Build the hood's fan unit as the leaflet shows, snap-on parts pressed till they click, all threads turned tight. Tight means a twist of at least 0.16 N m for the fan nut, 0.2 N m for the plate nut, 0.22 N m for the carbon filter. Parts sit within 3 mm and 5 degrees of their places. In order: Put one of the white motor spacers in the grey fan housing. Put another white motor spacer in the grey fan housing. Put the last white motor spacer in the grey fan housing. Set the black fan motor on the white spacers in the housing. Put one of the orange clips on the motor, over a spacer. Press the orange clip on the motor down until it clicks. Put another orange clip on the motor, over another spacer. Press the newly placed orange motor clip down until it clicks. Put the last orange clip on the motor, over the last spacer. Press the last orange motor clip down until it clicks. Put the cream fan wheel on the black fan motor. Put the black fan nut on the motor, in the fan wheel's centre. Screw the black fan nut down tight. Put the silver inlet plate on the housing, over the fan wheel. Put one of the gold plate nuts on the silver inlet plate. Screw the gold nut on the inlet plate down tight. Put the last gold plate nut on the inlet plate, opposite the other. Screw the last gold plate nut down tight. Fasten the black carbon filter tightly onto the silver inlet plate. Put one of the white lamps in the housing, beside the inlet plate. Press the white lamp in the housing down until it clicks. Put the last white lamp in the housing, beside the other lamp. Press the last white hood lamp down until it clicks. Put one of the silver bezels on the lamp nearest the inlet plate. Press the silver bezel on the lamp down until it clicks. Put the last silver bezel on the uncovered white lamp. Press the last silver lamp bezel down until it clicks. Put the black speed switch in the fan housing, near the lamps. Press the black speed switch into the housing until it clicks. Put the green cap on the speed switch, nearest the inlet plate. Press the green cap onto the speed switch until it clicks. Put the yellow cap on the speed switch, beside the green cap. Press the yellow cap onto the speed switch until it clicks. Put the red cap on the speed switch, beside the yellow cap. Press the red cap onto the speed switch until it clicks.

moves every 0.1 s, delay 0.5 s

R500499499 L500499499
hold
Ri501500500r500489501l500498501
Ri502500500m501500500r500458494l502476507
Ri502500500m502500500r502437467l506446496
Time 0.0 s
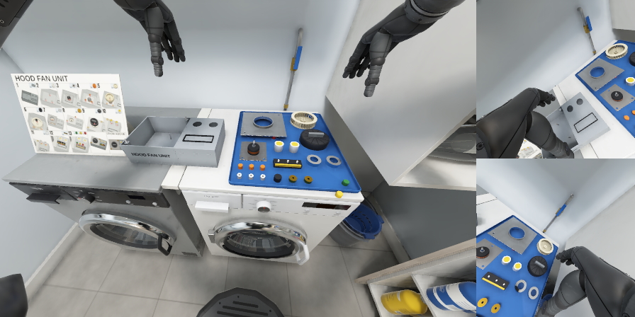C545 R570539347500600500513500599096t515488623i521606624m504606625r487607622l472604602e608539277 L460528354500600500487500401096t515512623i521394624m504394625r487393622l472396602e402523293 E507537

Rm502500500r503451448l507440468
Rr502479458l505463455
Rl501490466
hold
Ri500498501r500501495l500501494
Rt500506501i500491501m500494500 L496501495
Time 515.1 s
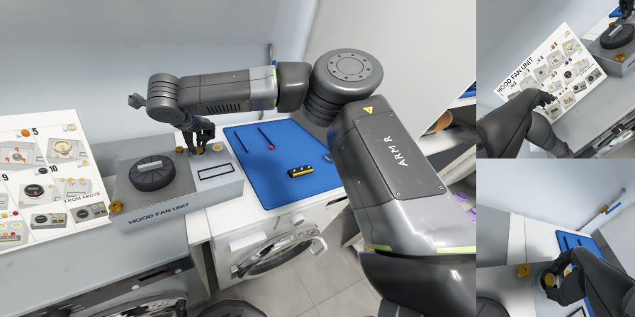C542 R472585351500600500529500596029t515525624i523568625m506568625r490540566l479539560e543526318 L378564256500600500525500403096t515512623i521394624m504394625r487393622l472396602e375562170 E480535

R502512499i501503501m500503501
R501513499499500499500t499493502
R501514499t498491502m500503501
R501514499t498490502i500504501m500503501
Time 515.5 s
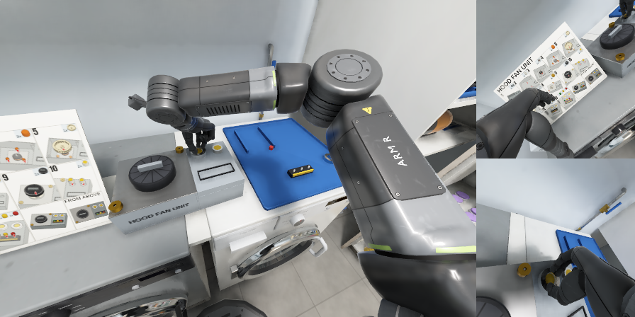C542 R472586351499600501530500596017t516533623i523565625m506564624r490540565l479539558e543526319 L378564256500600500525500403096t515512623i521394624m504394625r487393622l472396602e375562170 E480535

R501513499t498489502
R501509499t498488502i501505501
R502503499t498484502i501508501m501505502
R502499499t498476502i501515501m501512502
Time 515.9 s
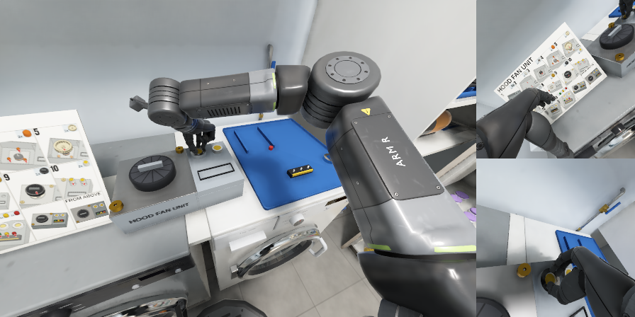C542 R471586352499600502530499595018t516533623i524565625m506566625r490540566l478539559e543527319 L378564256500600500525500403096t515512623i521394624m504394625r487393622l472396602e375562171 E480535

R502496500t498471500i500521500m500519501e499495498
R501496501t500488499i500517499m500519500
Rt501502499i500503499
R501499499t501508500i500496500m500499499
Ri500494501m500494500
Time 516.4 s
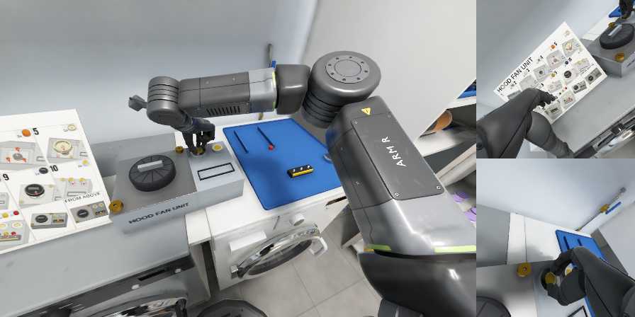C542 R472585351500600500530500596036t514519625i524571625m507569625r490540566l478539559e543527319 L378564256500600500525500403096t515512623i521394624m504394625r487393622l472396602e375562170 E480535

Rm500494500
hold
R502503500
R502507500
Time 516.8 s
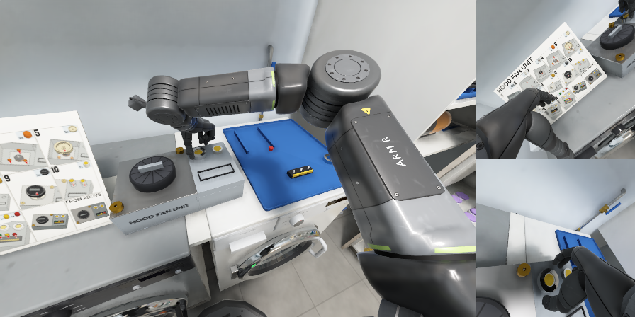C542 R472586351500600500530500596059t515511624i524583625m507586625r490540566l478539559e543526319 L378565256500600500525500403096t515512623i521394624m504394625r487393622l472396602e375562170 E480535

R501511499
R501510499
R501506499
hold
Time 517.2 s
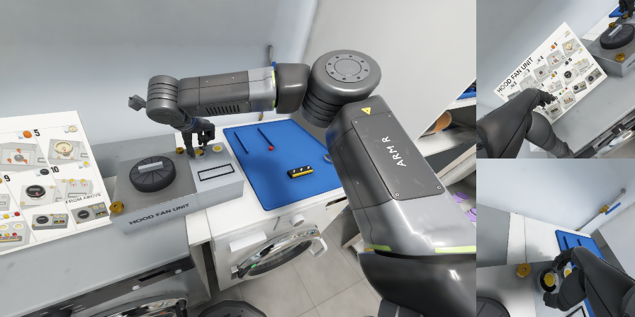C542 R472586351500600500530500596052t515513624i524580626m507581625r490540566l478539559e543526319 L378565256500600500525500403096t515512623i521394624m504394625r487393622l472396602e375562170 E480535

hold
Rt500502500i500497500m500497500
Rt500504500i500495500m500495500
Rt500504500i500495500m500495500
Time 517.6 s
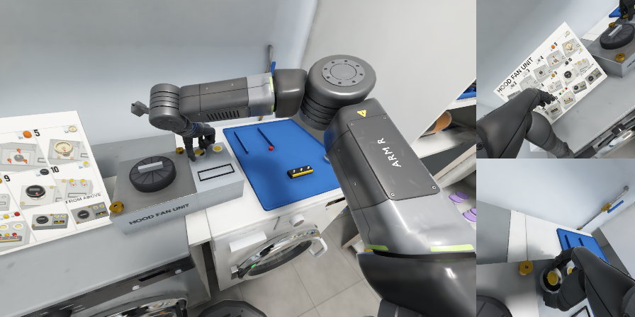C542 R472590351500600500529500596052t515513624i524580626m507581625r490540566l478539559e543528319 L378565256500600500525500403096t515512623i521394624m504394625r487393622l472396602e375562170 E480535

Rt500504500i500499500m500495500
Rt500501500i499498500m500499500
Rt501508499i499495499m500497499r500500499l501500499
Rt501515498i499491498m500493498r500500497l501500497
Rt501518497i499489498m499491497
Rr500500497l501500497
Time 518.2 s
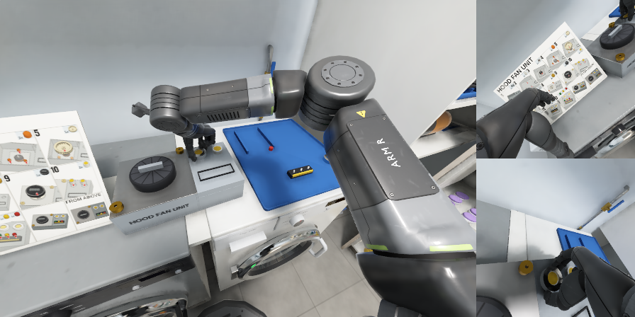C542 R472590351500600500530500596045t515517624i524577626m507577626r490540566l479539559e543528319 L378565256500600500525500403096t515512623i521394624m504394625r487393622l472396602e375562170 E480535

R501497499t501518496i499488498m500490497r500500497
R501496499m500490498r500500497l501500498
R501495499r500500497l500500498
Rr500500497l500500498
hold
R501496499r500501498l500501498
hold
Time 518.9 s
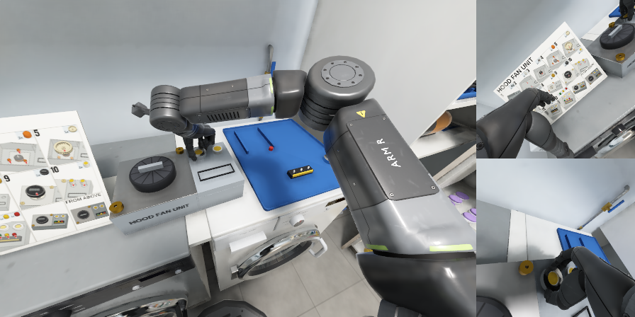C542 R472590351500600500530500596043t515518624i524576625m506576625r490540561l479539555e543528319 L378565256500600500525500403096t515512623i521394624m504394625r487393622l472396602e375562170 E480535

Rt500509499i499494500m500495499l500500499
R501497499t500501500i500501500m500499500r500499501l500499501
Rt500499500m500501500
Rt500499500i500501500m500501500
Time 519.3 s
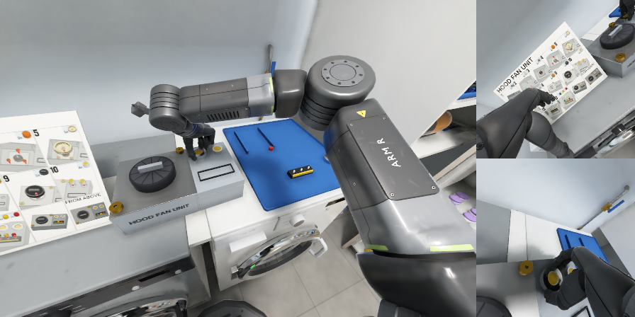C542 R472589351500600500530500596043t515518624i524576625m506576626r491540557l479540552e542528319 L378565256500600500525500403096t515512623i521394624m504394625r487393622l472396602e375562170 E480535

Rt500498500i500502500m500502500
Rt500497500i500502500m500502500
Rt500496500i500503500m500504500
Rr500500502l501500502
R502500500m500501499
Rr499501504l500501504
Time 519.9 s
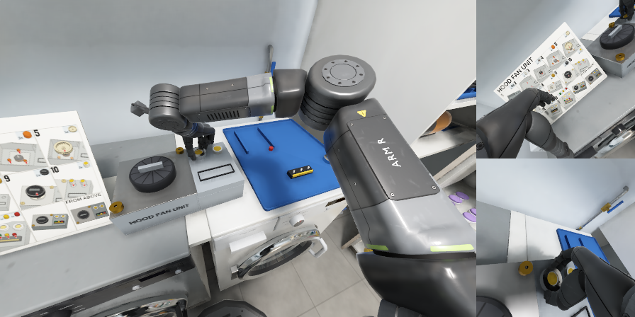C542 R472589351500600500530500596048t515516624i524579626m506579626r491539558l479539553e542528319 L378565256500600500525500403096t515512623i521394624m504394625r487393622l472396602e375562170 E480535

Rr499501504l500500503
Rr500500502l500500503
R501500500r500500502
Rr500500502l500500502
hold
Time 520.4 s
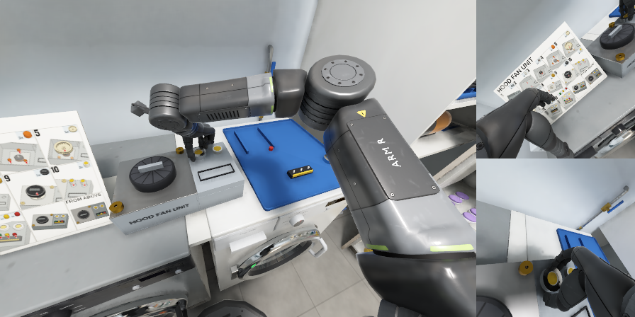C542 R472589351500600500530500596054t515512624i524581626m506581625r491539560l479539555e543528319 L378565256500600500525500403096t515512623i521394624m504394625r487393622l472396602e375562170 E480535

hold
R502490499r500500501
R502481499
R505474500
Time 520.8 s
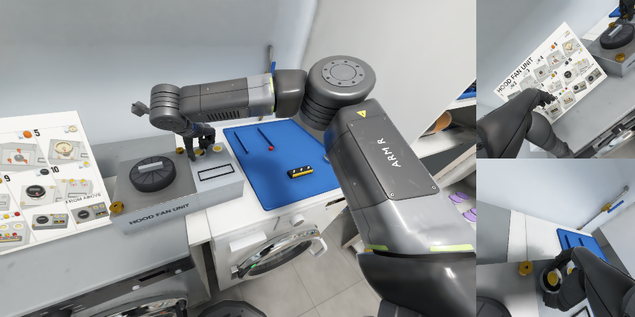C542 R472589351500600500530500596054t515512624i524581626m506581625r490540564l479539558e543528319 L378565256500600500525500403096t515512623i521394624m504394625r487393622l472396602e375562170 E480535

R510477501t500498500i499502500m500503500e509487495
R520484503
R530493505500499500500t500498500
R543501507
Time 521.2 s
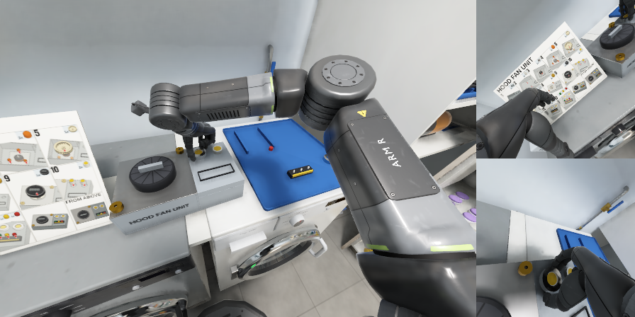C542 R472586351500600500530500596054t515512624i524581626m506581625r490540566l479539559e543527319 L378565256500600500525500403096t515512623i521394624m504394625r487393622l472396602e375562170 E480535

R553505509500498500500
R559508510e556505497
R561508511500498500500e558506493
R561509510e557509490
